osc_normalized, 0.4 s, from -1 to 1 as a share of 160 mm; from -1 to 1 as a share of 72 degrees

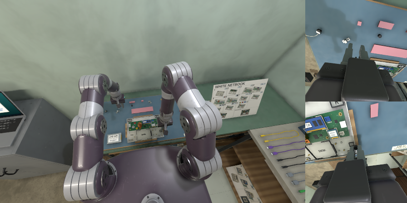R 324 -141 75, 0 -1 -100, 0 -100 1, 11. L 549 156 81, 0 0 -100, -1 -100 0, 24. Base. Camera 15 -11 850, 57 -9 -81, -16 -99 0

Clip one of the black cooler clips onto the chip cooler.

[0.086, 0.402, 0.003, 0.000, 0.000, 0.000, 1.00, 0.002, 0.003, -0.002, 0.000, 0.000, 0.000, 0.49, 0.000, 0.000, 0.000]
